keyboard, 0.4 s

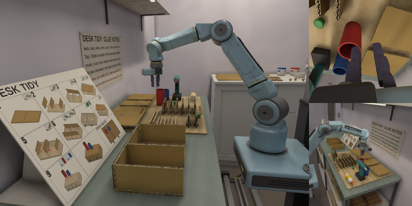R 8 212 1165, 0 100 0, -95 0 -31, 18. Base. Camera 1205, -1 26 96, 100 3 0

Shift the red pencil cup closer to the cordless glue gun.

> d4 r1 w20 q1
